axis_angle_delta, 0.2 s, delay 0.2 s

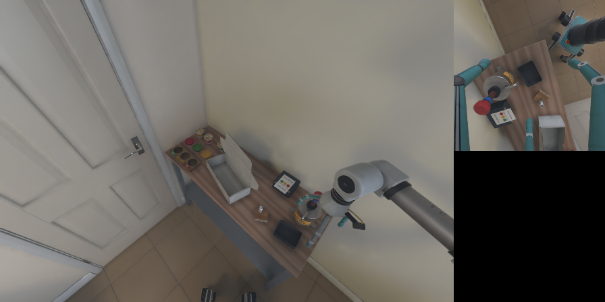R 391 -317 295, 0 0 -100, 0 100 0, 167, tips 0 -90 200, 78 45 200, -78 45 200. Base. Camera 112 -3 975, 68 6 -73, 8 -100 -1

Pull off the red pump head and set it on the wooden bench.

position: 5.0 -2.4 0.1; rotation: -0.52 -0.76 -0.40 0.1; gripper: 13.3; thumb: 0.0 1.9 0.0; index: -1.6 -0.9 0.0; middle: 1.6 -0.9 0.0
base: 0.0 0.0 0.0
